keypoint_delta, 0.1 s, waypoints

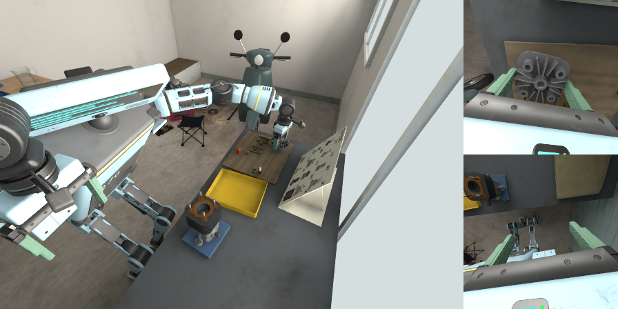R -290 358 205, 0 100 0, -33 0 -95, 110. L 255 690 855, 0 100 0, -62 0 -79, 93. Base. Camera 1484, 0 67 74, 100 0 0

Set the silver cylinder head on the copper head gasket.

R499500500 L453446435506500508495501490 B500500500
